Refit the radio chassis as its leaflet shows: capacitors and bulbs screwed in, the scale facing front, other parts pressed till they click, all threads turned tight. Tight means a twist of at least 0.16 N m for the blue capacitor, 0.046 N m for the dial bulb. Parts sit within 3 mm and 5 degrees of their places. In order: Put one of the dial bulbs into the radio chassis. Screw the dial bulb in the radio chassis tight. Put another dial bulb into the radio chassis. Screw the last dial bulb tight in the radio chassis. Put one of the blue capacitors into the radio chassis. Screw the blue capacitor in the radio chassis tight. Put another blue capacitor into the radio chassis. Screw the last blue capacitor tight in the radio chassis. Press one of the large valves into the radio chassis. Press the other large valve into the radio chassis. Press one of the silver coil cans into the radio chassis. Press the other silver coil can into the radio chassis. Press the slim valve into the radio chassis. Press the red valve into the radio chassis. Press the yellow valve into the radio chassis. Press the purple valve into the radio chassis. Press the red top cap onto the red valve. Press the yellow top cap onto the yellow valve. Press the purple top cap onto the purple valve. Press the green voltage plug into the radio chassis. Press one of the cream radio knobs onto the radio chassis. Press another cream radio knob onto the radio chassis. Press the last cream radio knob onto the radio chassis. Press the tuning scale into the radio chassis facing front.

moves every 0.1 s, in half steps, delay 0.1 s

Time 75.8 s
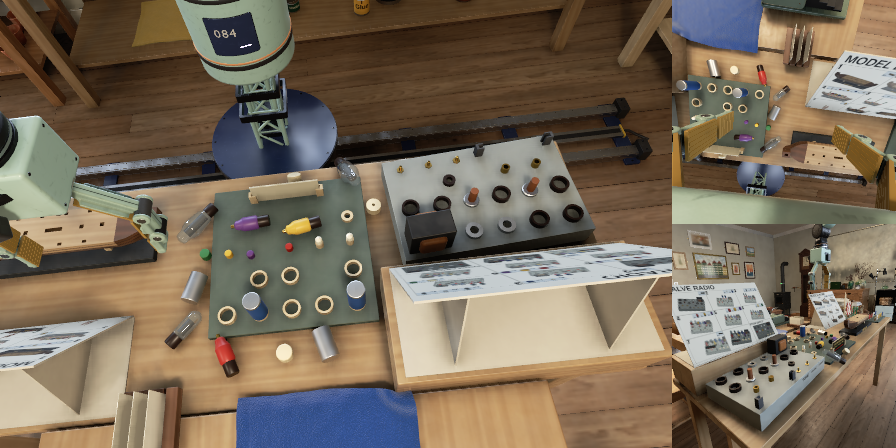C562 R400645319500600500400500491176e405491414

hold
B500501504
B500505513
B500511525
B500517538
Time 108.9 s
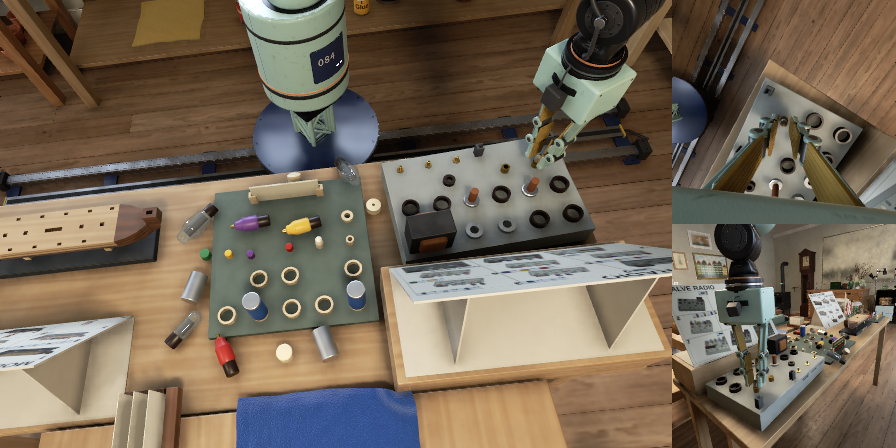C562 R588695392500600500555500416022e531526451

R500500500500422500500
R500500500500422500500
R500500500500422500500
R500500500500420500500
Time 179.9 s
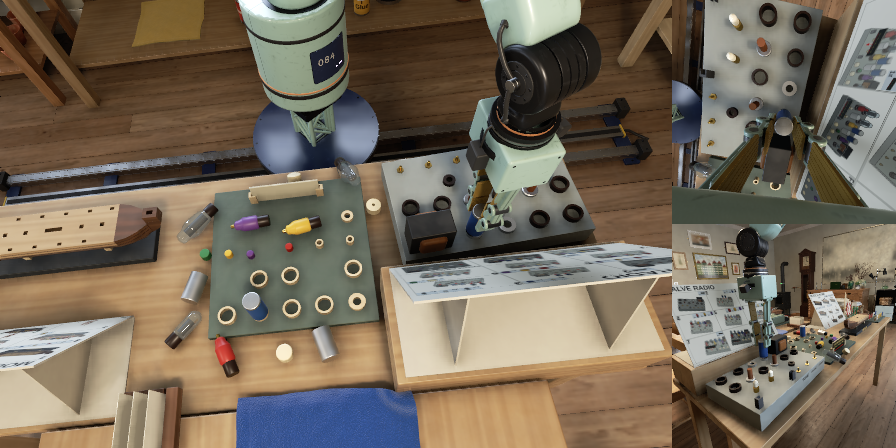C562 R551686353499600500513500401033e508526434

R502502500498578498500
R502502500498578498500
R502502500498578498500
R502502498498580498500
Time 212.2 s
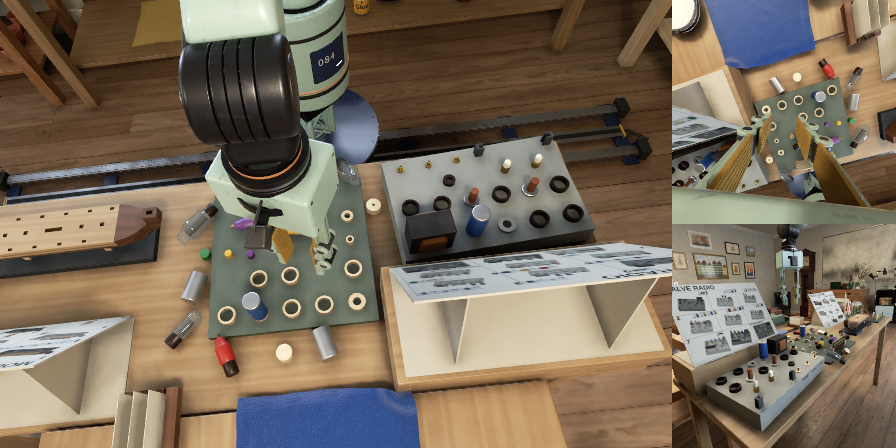C562 R471656320501600500404501528048e464521427

R409552486498438502500
R413564490499442504500
R421576490499448504500
R442576495498462502500
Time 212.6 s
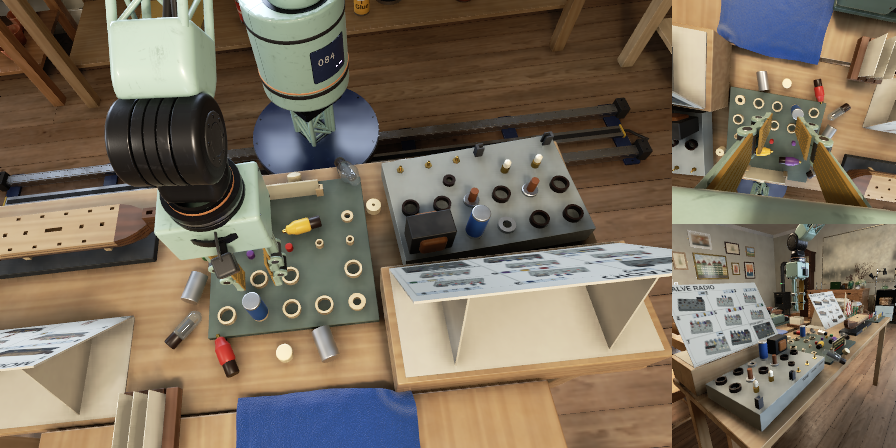C562 R451669317501600501402501482048e454526421

R461570498496476503500
R480562499496486503500
R490554500498494502500
R498538498498498502500
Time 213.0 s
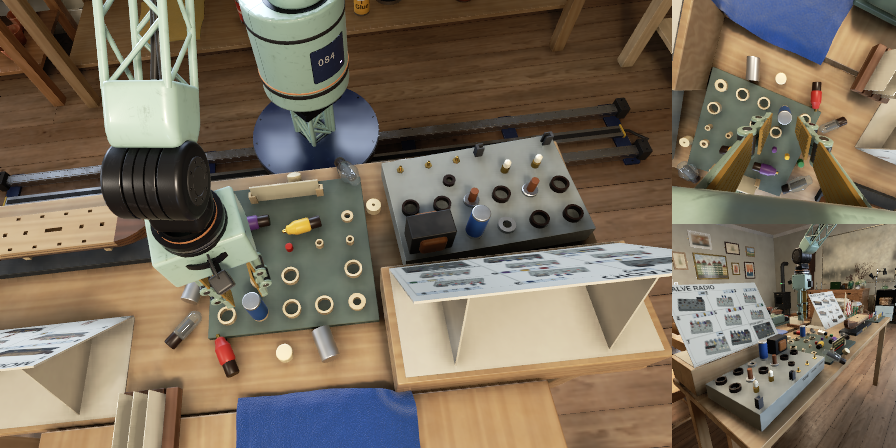C562 R443684316501600500406501465048e449532414

R502522500
R502510500
hold
hold
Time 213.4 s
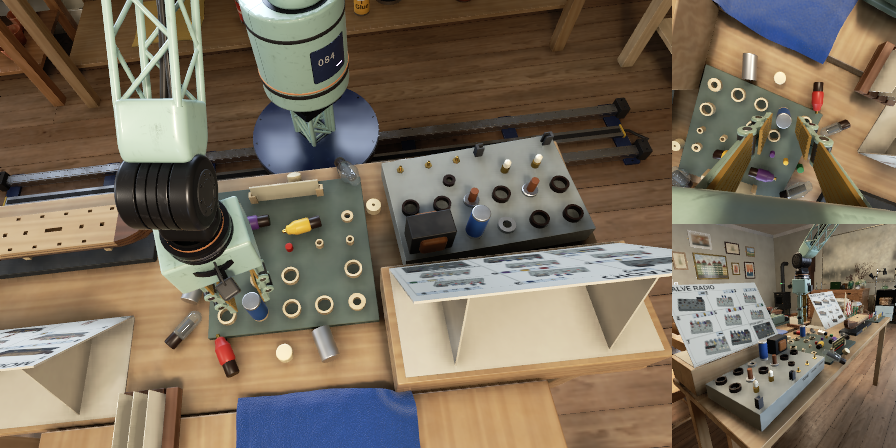C562 R443688316500600500406500465048e449535412

hold
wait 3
R500506502
R498512502
R498524502
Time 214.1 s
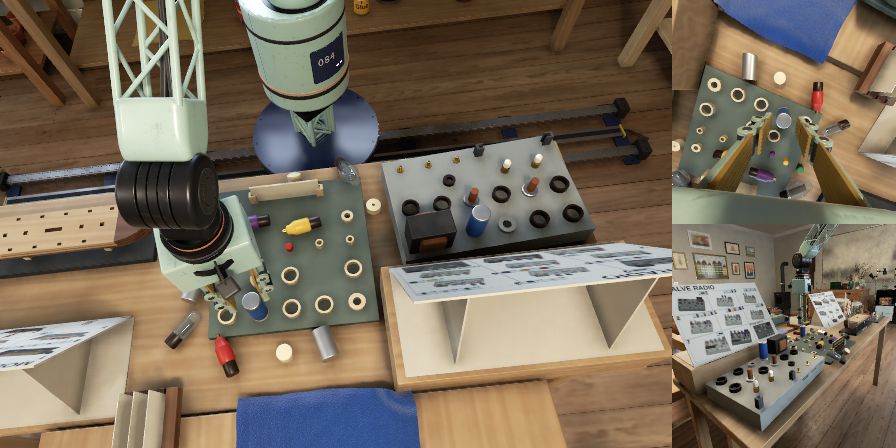C562 R443688316500600499406499465048e449534412

R498532502
R500536502
R500532500
R500526500
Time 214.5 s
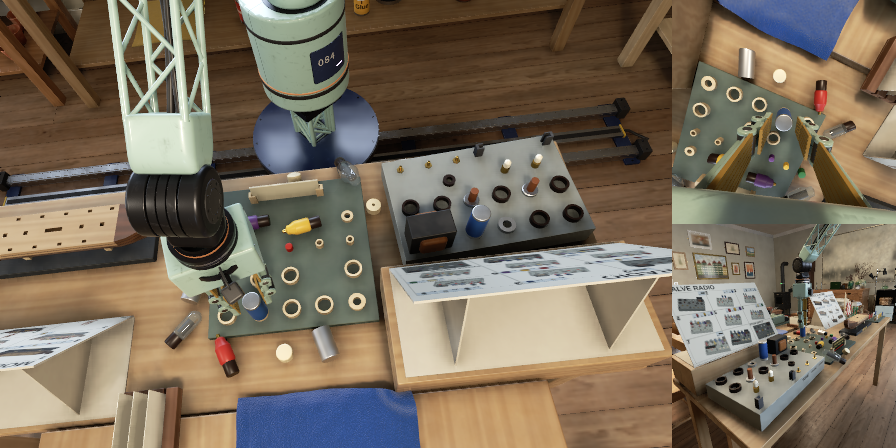C562 R443695317500600500406500465048e449537410

R500516500
R500506500
hold
hold
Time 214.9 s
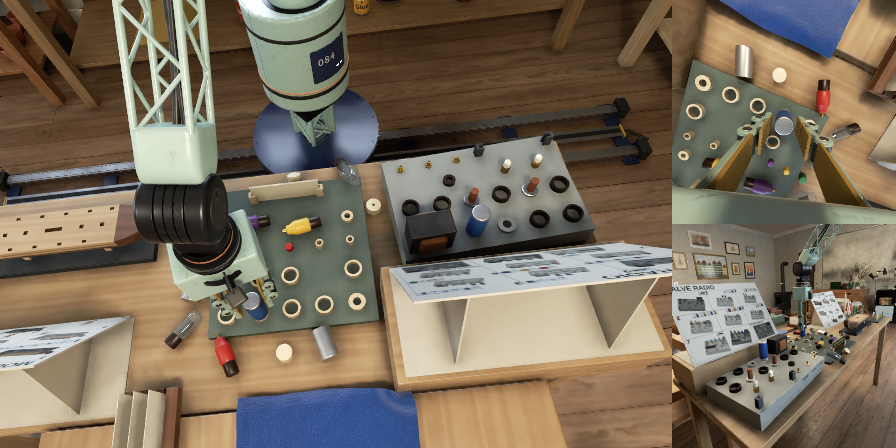C562 R443698317500600500406499465048e449539408

R500500500500500500460
R500500500500500500460
R500500500500500500460
R500500502500500500464
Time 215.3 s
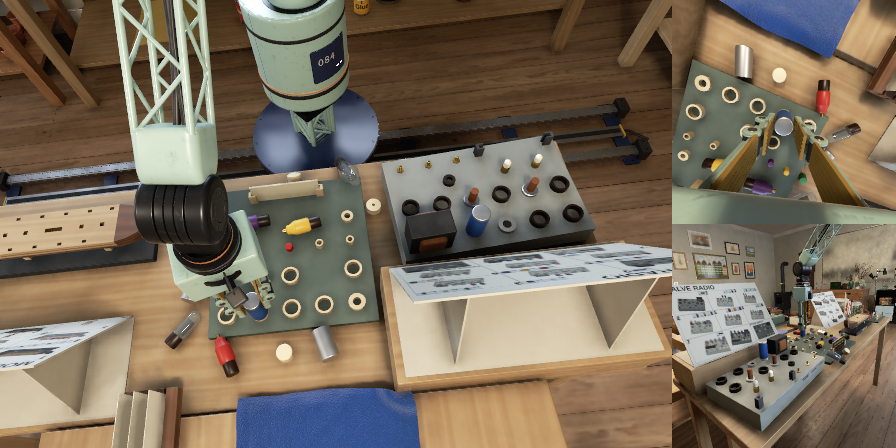C562 R443699317500600500406499465034e449539408

R500500500
hold
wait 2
R500488500
R500474500
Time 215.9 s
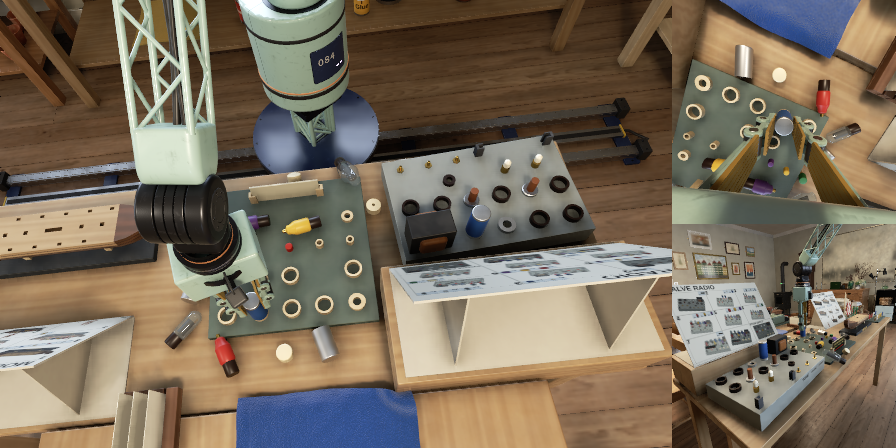C562 R443699317500600500406499465033e449539408

R500452502
R502432500
R508406501502496500500
R518392499502488500500
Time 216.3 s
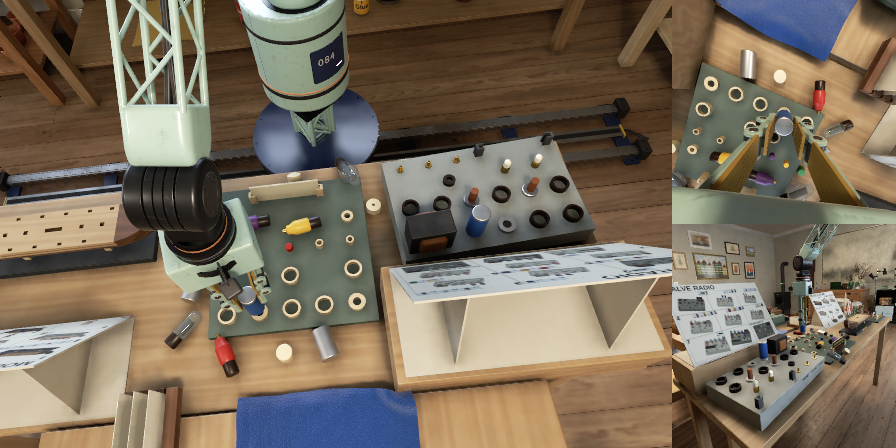C562 R443689317500600499406499465033e449534413

R547394501502468502500
R575404502502450502500
R596420505502440502500
R601440508502434500500
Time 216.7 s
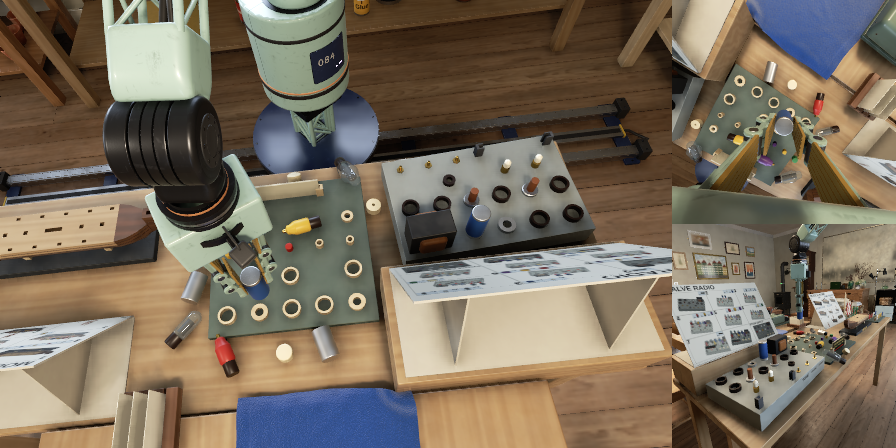C562 R453666317499600499417499445033e455525422

R605456510502430498500
R603464512502430498500
R603472514502432498500
R602478518502432498500
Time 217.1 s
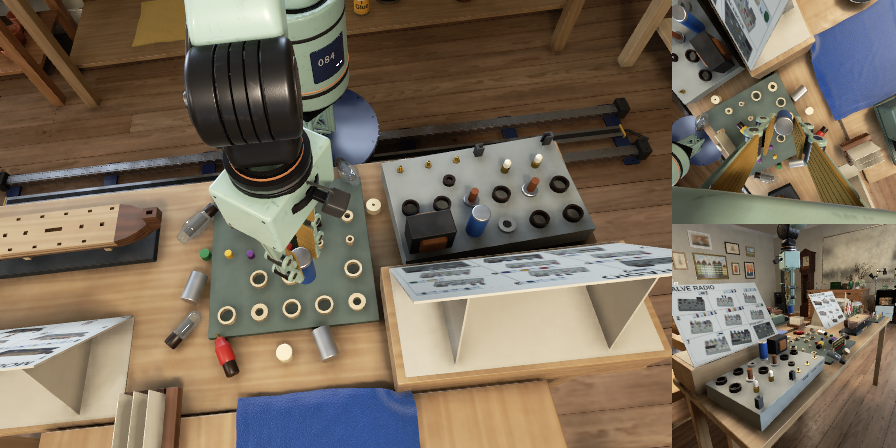C562 R475655319499600499455498411033e466521427

R600484520502432498500
R599486523502432498500
R599490525502432498500
R598494529502432498500
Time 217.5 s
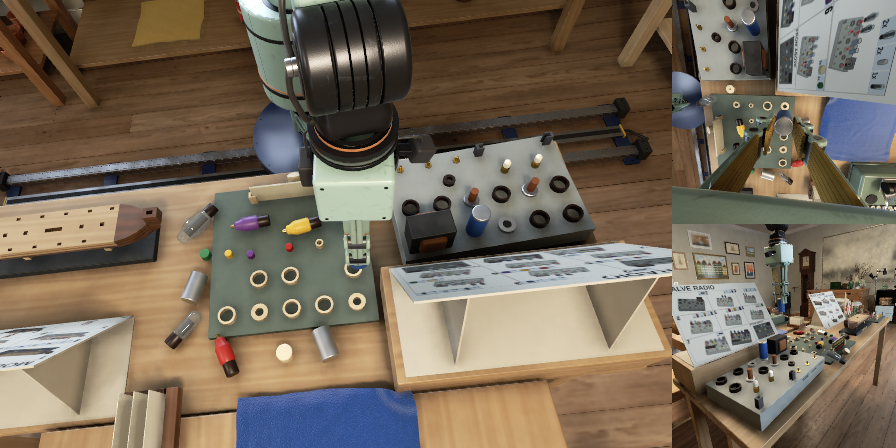C562 R497651324499600499506499400033e476519431

R596498531502432498500
R596502533502432498500
R595506538502434498500
R593510540502434498500
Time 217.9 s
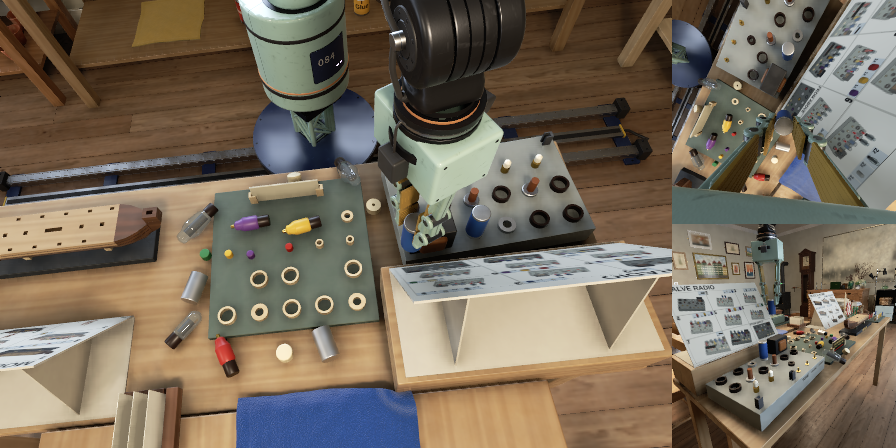C562 R518650330499600499556500417033e486519434

R591514540502432498500
R590520542502432498500
R588526545502432498500
R586532547502434498500
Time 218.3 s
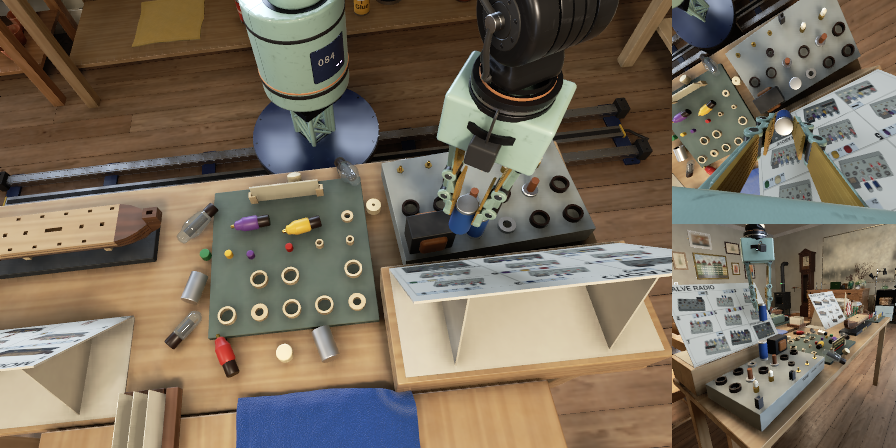C562 R536653338499600500587501450033e497519437

R585542549502434498500
R581550550502436498500
R568556544502446498500
R552560536502458498500
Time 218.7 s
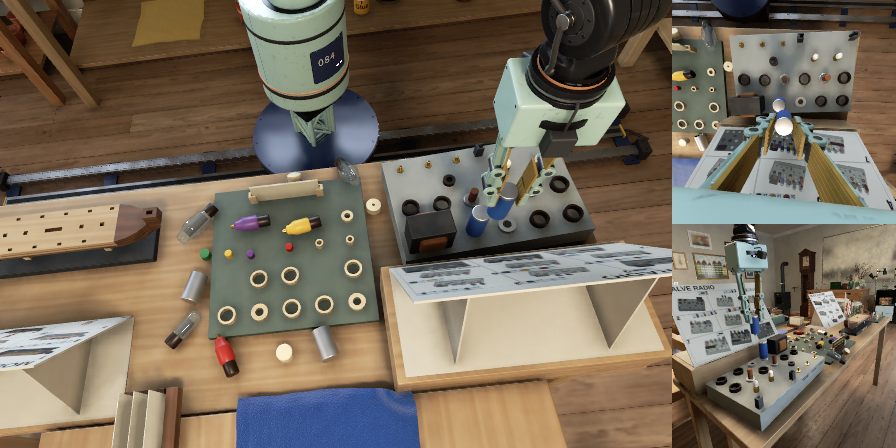C562 R557662350498600500600502505033e507521440

R536560525501470496500
R523556515499480496500
R511550508499490496500
R505542505500496498500
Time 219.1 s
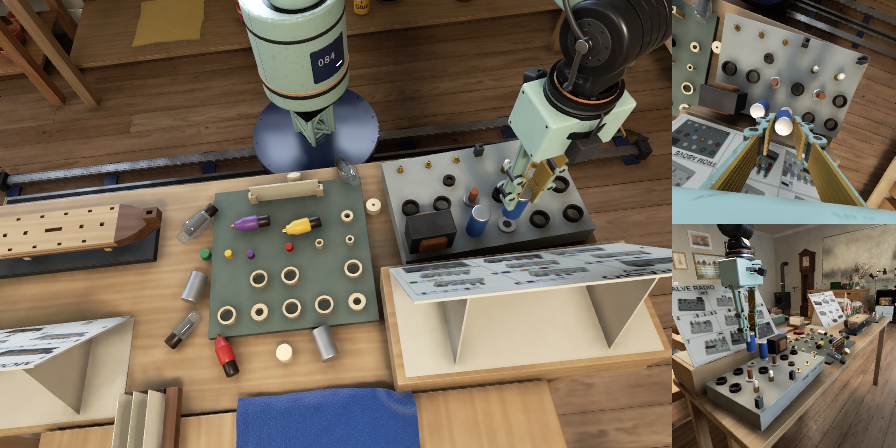C562 R566676356499600500595501530033e514525439

R500534502
R500524500
hold
R500500500
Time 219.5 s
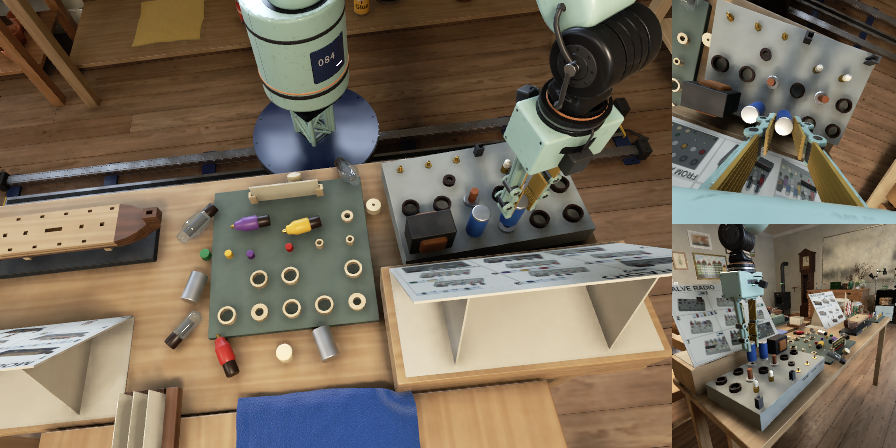C562 R567683356499600500595501532033e516528436

hold
R500500500
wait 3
R500500498
R501502496
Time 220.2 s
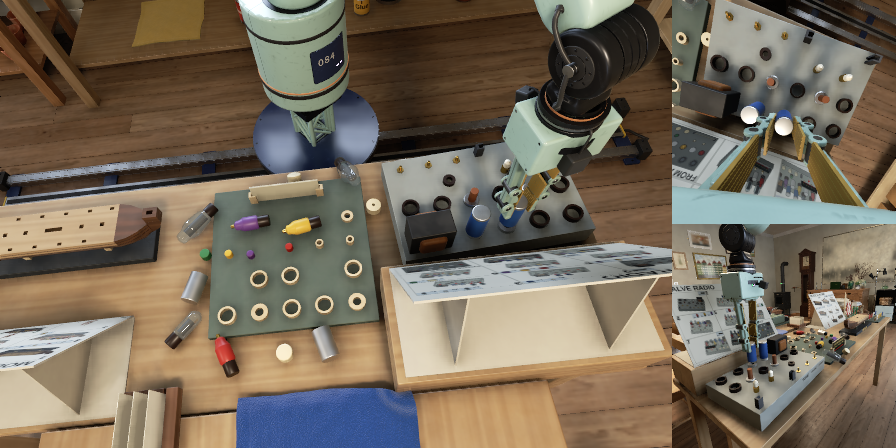C562 R567683356499600500595501532033e516528436

R501506496
R500508498
R500510500
R500510502
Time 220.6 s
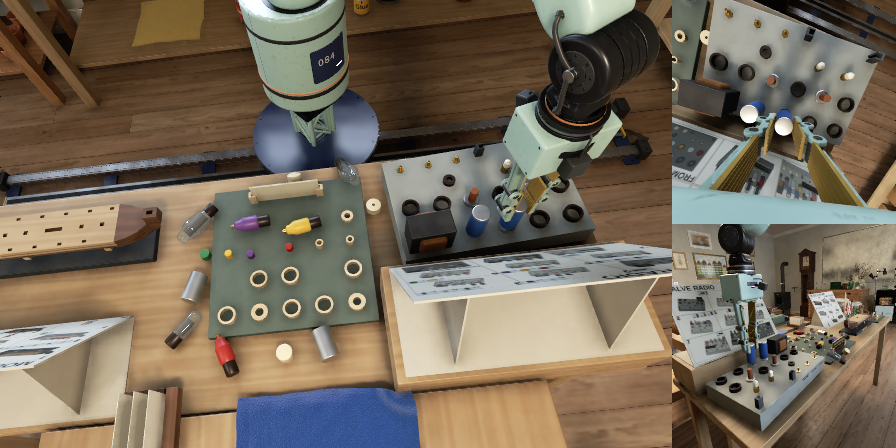C562 R567685356499600500595501532033e517529435

hold
R500504500
hold
hold
R500504502500514500500
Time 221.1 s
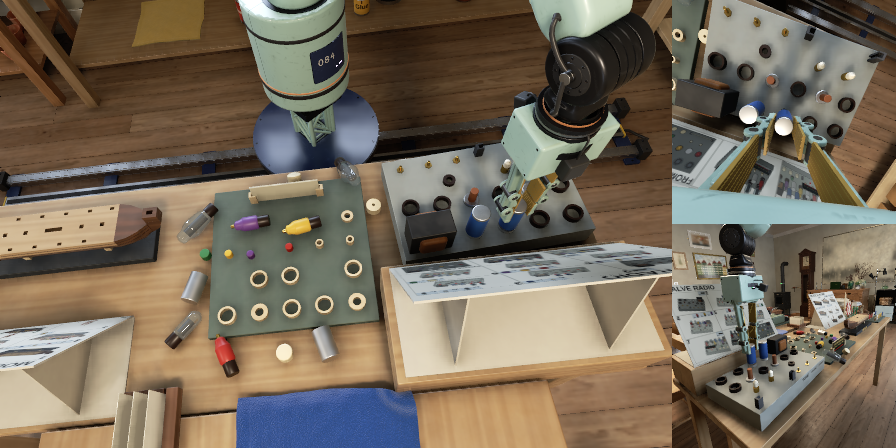C562 R567686356500600500595500532033e517529435

R500504500500534500500
R502504500500556500500
R502504500500572500500
R502504500500578500500
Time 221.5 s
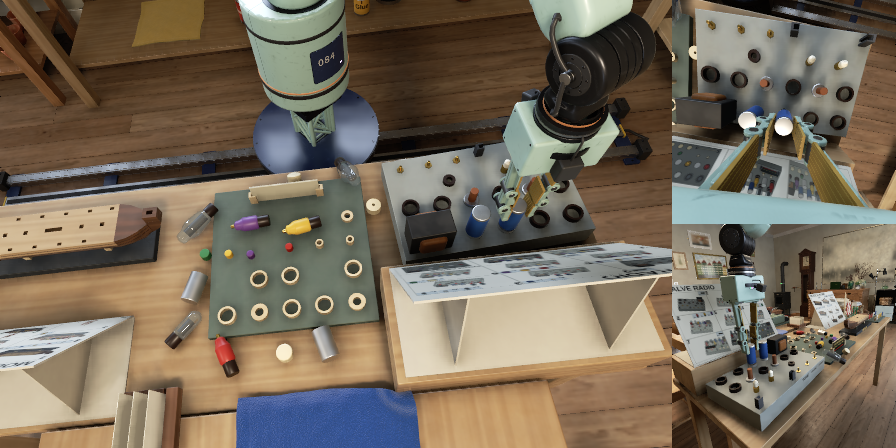C562 R567686356500600500599500515033e517529435

R502504500500580500500
R502504500500580500500
R502504500500580500500
R502504500500580500500
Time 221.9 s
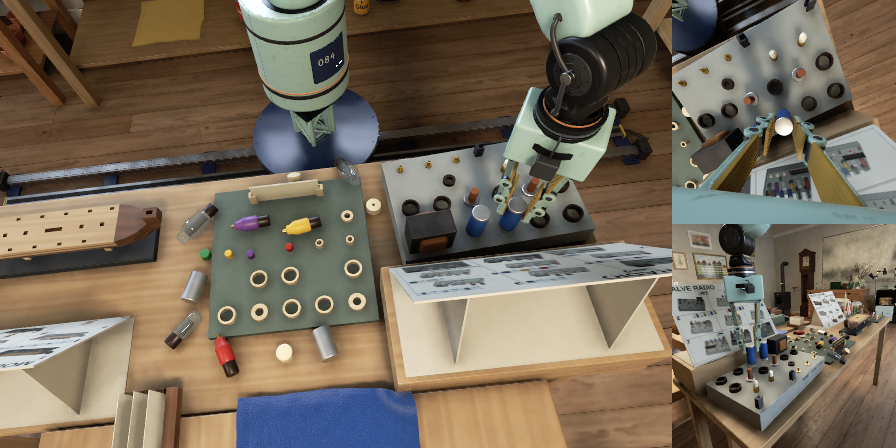C562 R567686356500600500587500450033e517530435

R502504500500580500500
R502504500500580500500
R502504500498580500500
R502504500498580500500
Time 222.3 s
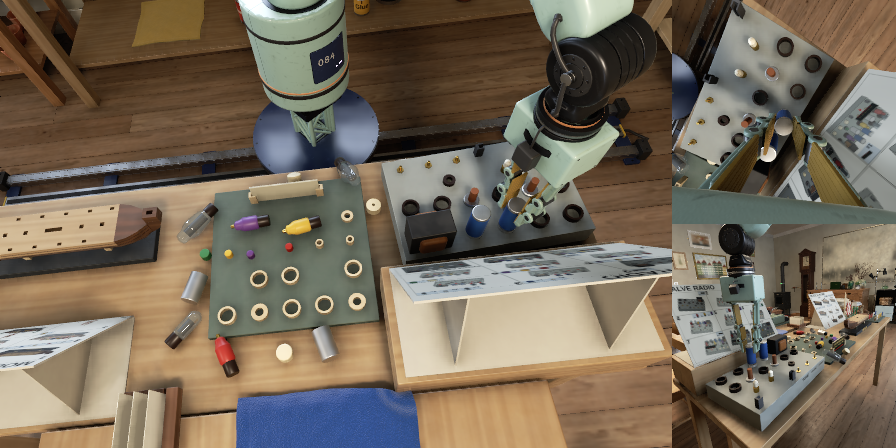C562 R567686356500600500543500410033e517530435

R502504498500580500500
R502504498500580498500
R502504498498580498500
R502504498498580498500
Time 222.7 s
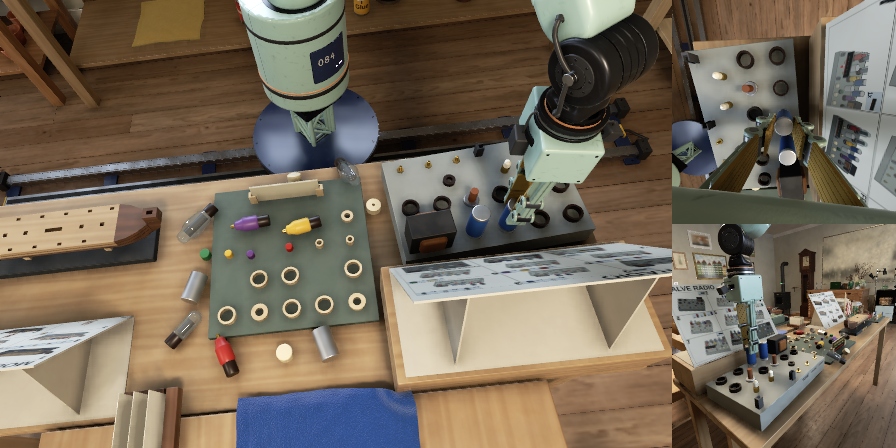C562 R567686356499600500484500401033e517530435

R502504498498580498500
R502504498498580500500
R502504498498580500500
R500504498498580500500
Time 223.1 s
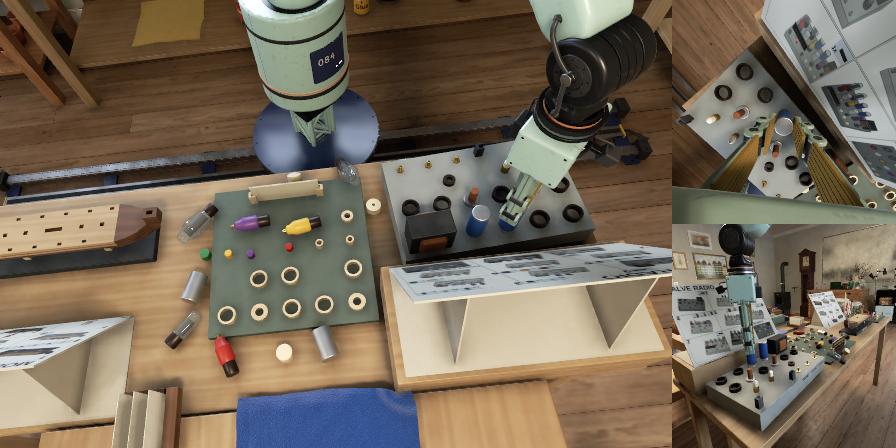C562 R567686356499600500430500428033e517530434

R500504498498580500500
R500504498498580500500
R500504498498580500500
R500504498498580500500
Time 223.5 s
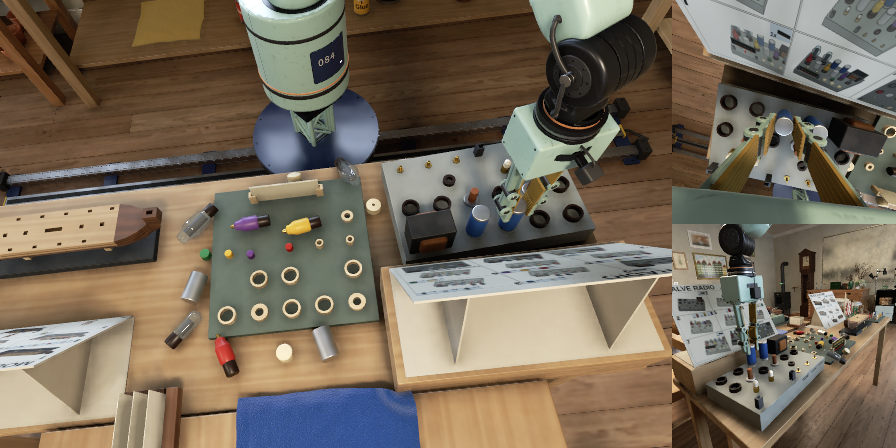C562 R567686356500600500402500481033e517530434

R500504498498580500500
R500504498498580500500
R500504498500580500500
R500504498500580500500
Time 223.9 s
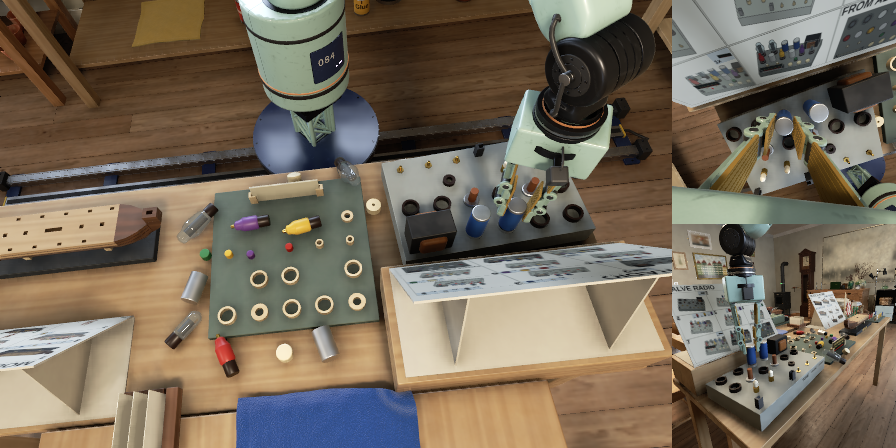C562 R567686356500600500408500540033e517530435

R500504498500580500500
R500504500498580500500
R498504500498580500500
R500504500500580500500
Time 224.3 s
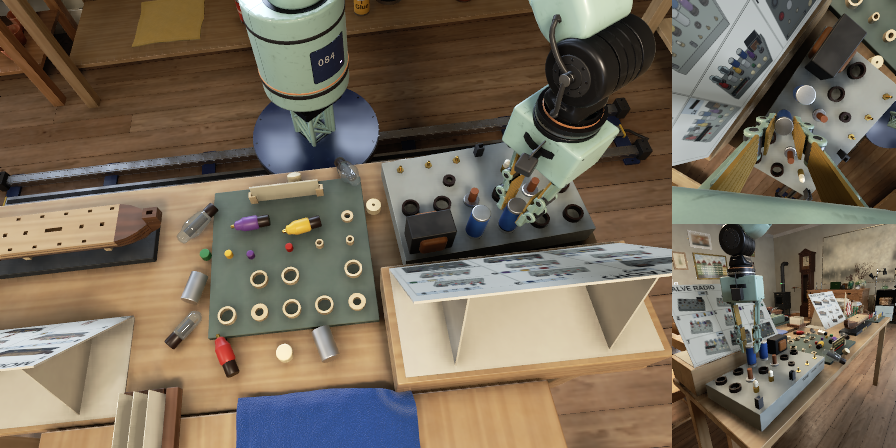C562 R567686356500600500448500585033e517530435

R498504500500580500500
R498504500500580500500
R498504500500580500500
R500504500498580500500
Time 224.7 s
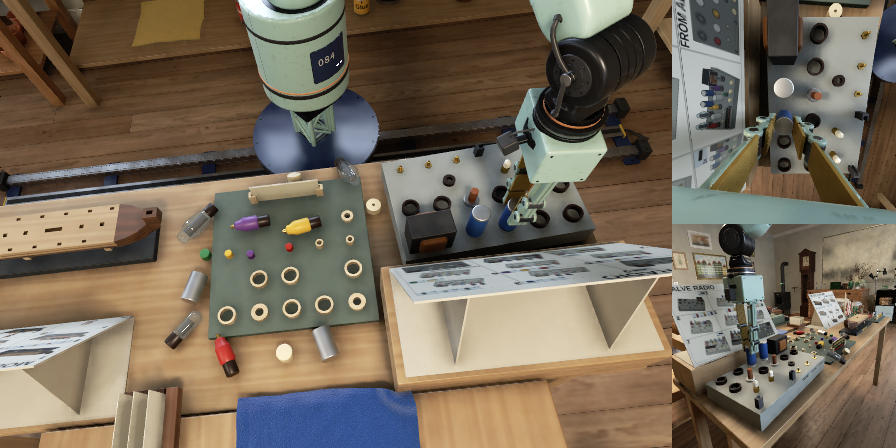C562 R567686356500600500506500600033e517530435

R500504500498580500500
R500504500498568500500
R500504500498550500500
R500504500498530500500
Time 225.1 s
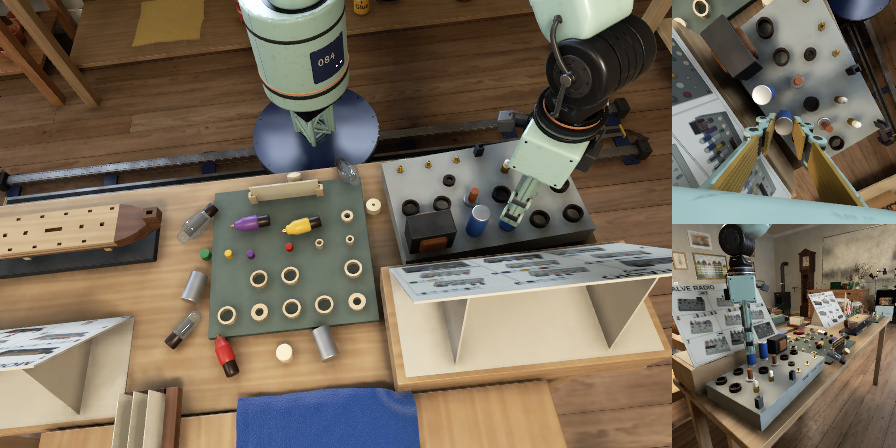C562 R567686356500600500555500584033e517530435

R500504500498514500500
hold
hold
R500500500500500500500
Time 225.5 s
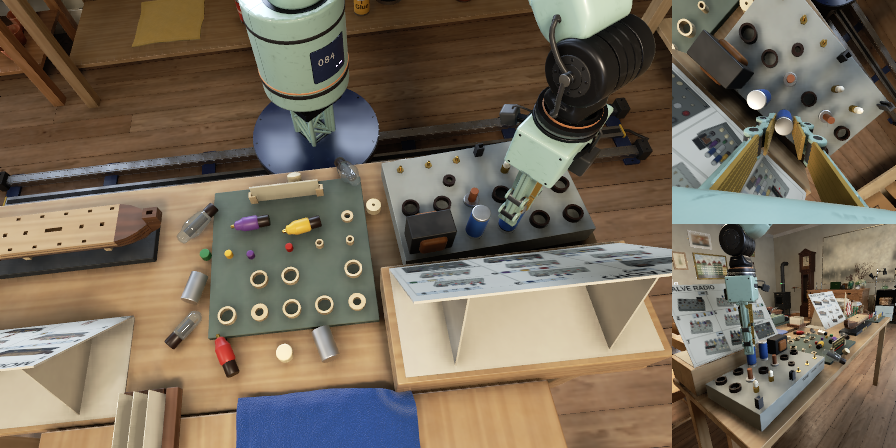C562 R567686356500600500570500572033e517530435

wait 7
R500500500500500500510
hold
hold
hold
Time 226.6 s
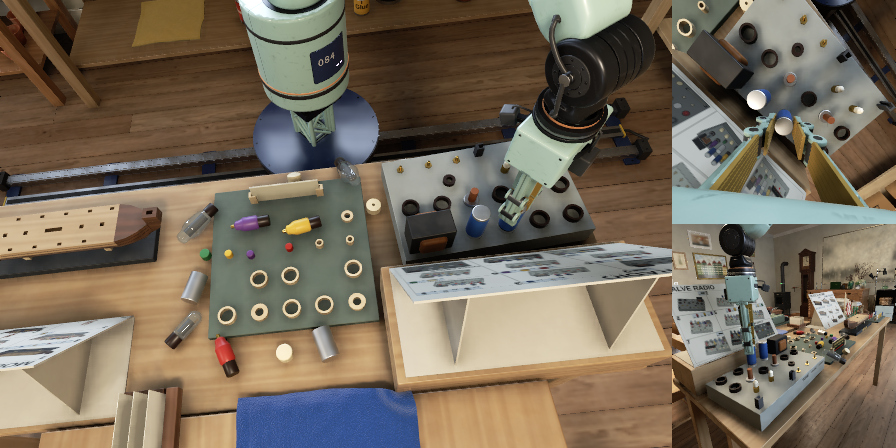C562 R567686356500600500570500572034e517530435

hold
R500502500500488500500
R500502500500472500500
R500502500500452500500
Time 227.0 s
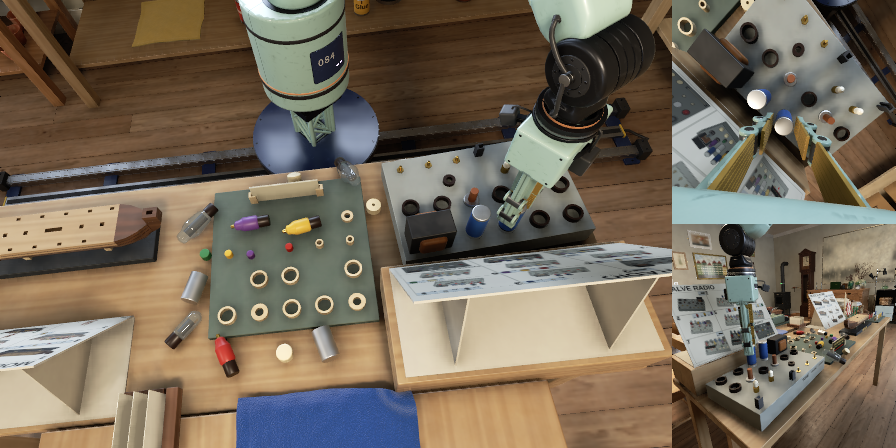C562 R567686356500600500567500574044e517530435

R500502500500434500500
R500502500500424500500
R498500500500420500500
R498498500500420500500
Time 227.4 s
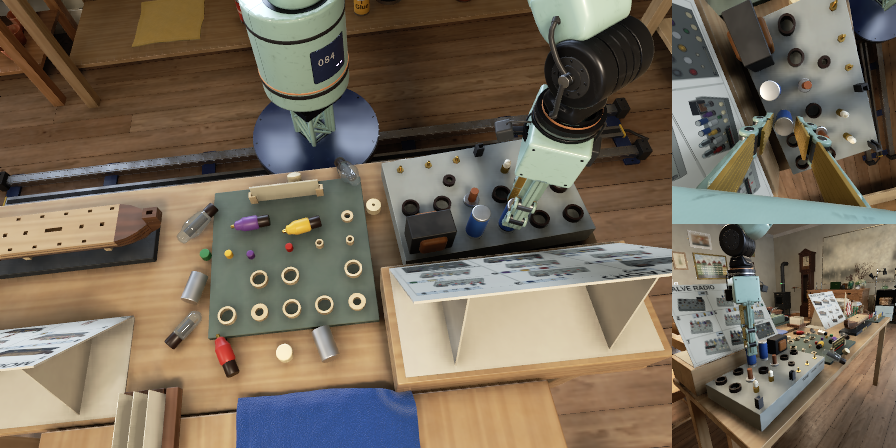C562 R567687356500600500527500596044e517530434

R500500500500422502500
R500500500500422502500
R500500498500422500500
R500500498500420500500
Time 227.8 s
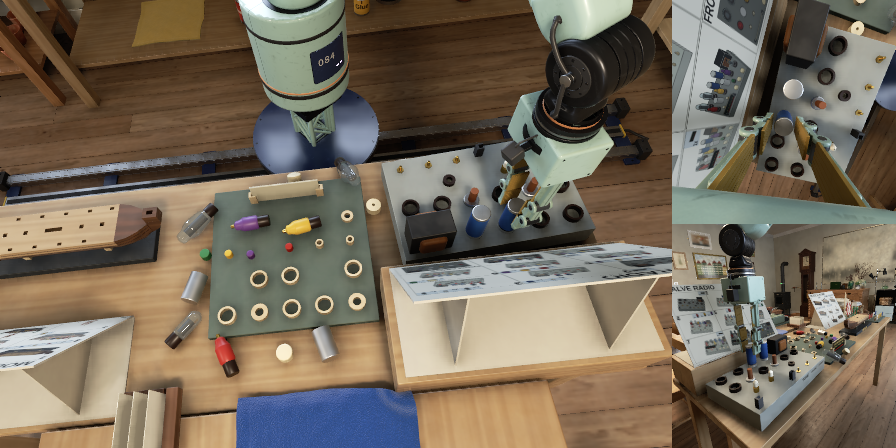C562 R567686356499600500474500597044e517530435

R500502500500420500500
R500500500500422500500
R500498500500422500500
R500500500500422500500
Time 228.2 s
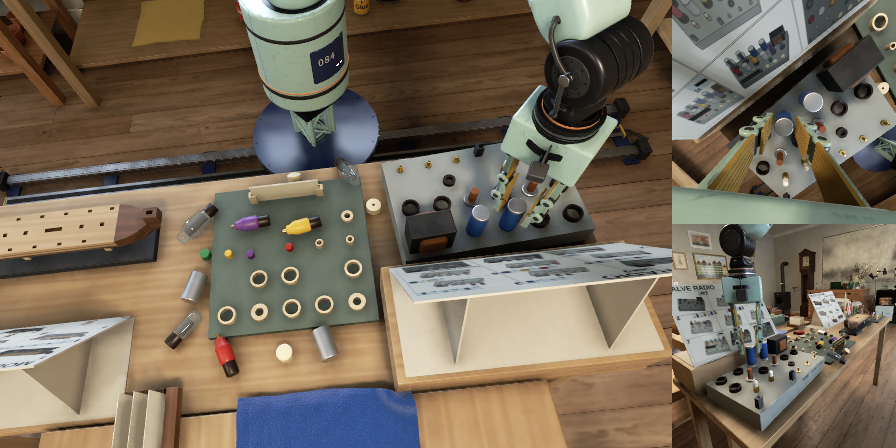C562 R567686355500600499418500558044e517530435

R500500500500422502500
R500500500500422502500
R502500500502420500500
R500500500502420500500
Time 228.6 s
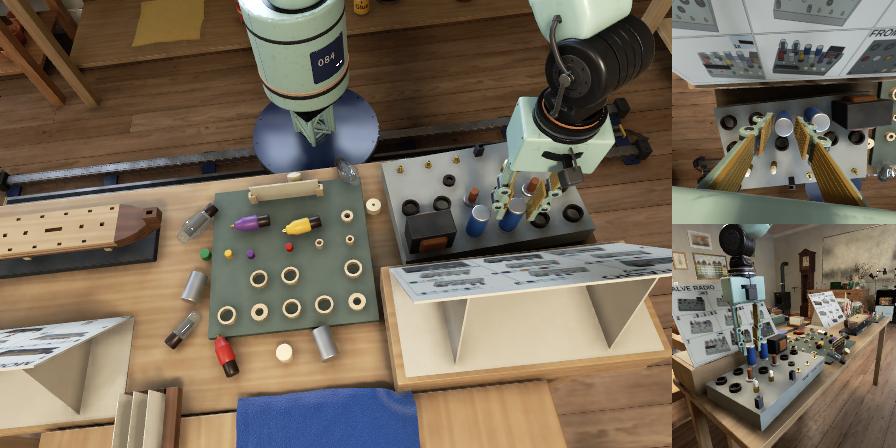C562 R567686355499600499400499509044e517530435

R500500500500422500500
R500500500500422500500
R500500500500422500500
R500502500500422500500
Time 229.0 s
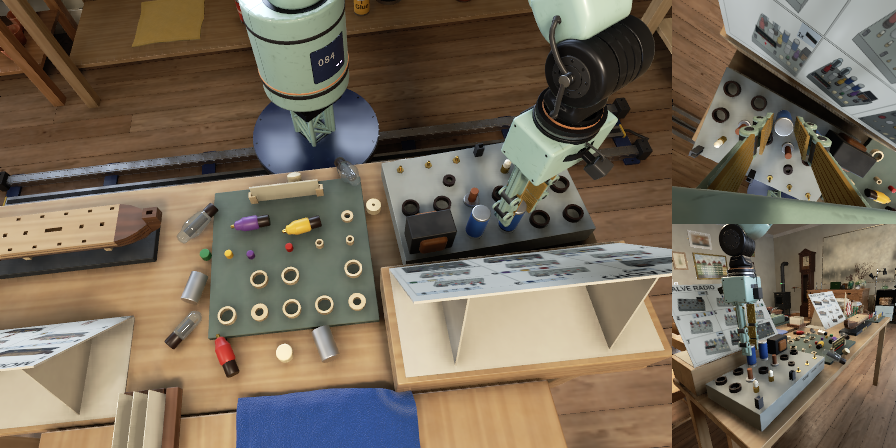C562 R567686355500600500418500443044e517530434

R500500500500422500500
R500500500500422500500
R500500500500420500500
R500500500500420500500
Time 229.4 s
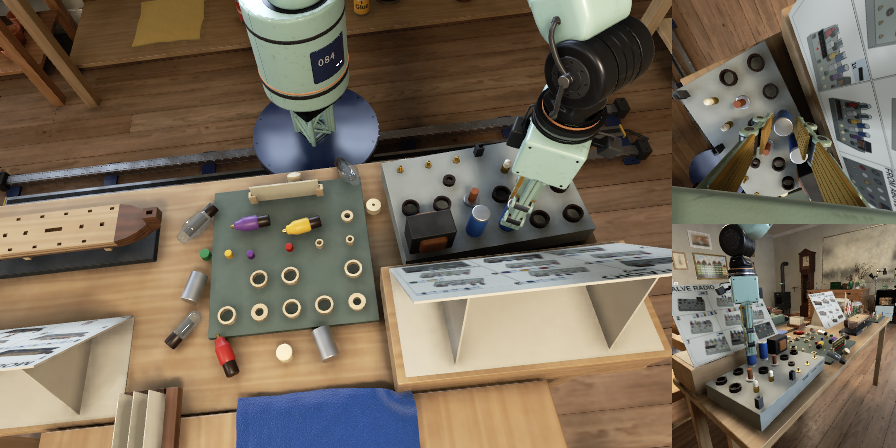C562 R567686355500600500464500407044e517530434

R500500500500422502500
R500500500500422502500
R502500500500422500500
R500500500500422500500
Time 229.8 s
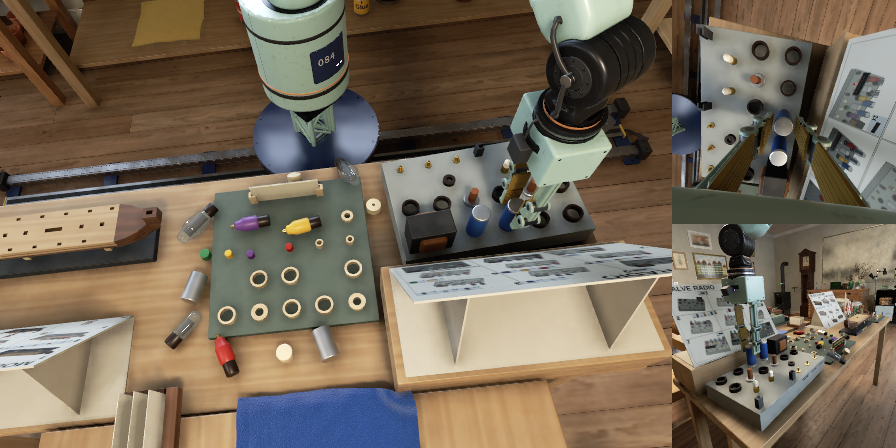C562 R567686355499600500525500403044e517530434

R500500500500422500500
R500500500500420500500
R498500500500420500500
R498500500500422500500
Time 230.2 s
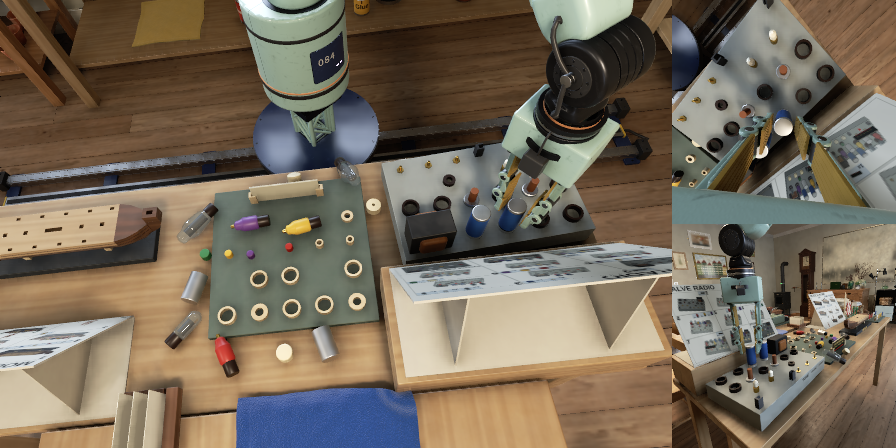C562 R567686355499600500576500435044e517530435

R500500500500422500500
R500500500502422500500
R500500500500422500500
R500500500500428500500
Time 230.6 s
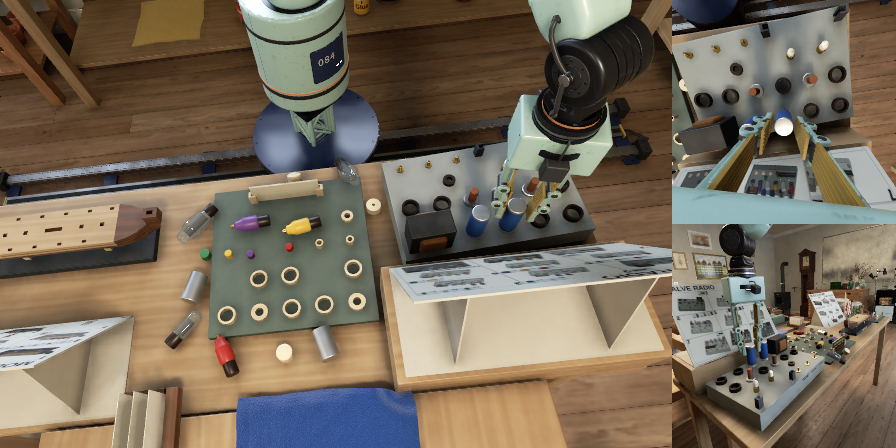C562 R567686356500600499598500482044e517530434

R500498502500444500500
R500500500500464500460
R500500500500484500460
R500500500500498500460
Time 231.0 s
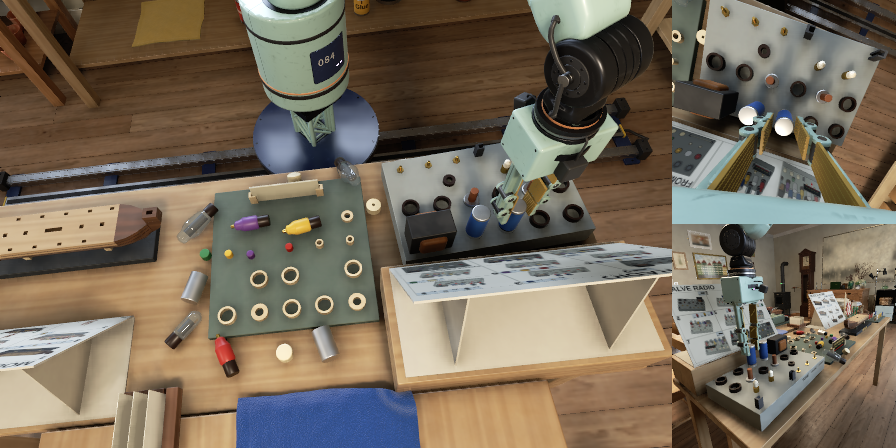C562 R567686356500600500594500533044e517530435

R500500500500502500461
hold
hold
hold
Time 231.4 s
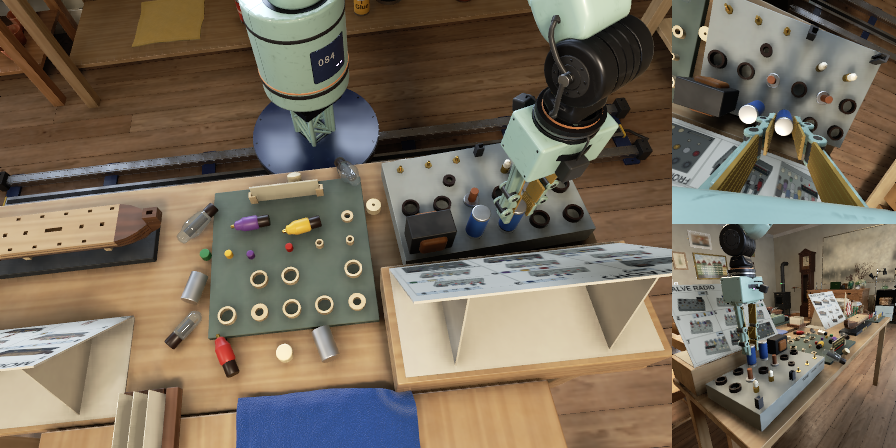C562 R567686356500600499594500534033e517530435

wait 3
R500500500500516500500
R500500500500534500500
R500500500500554500500
R500500500500570500500
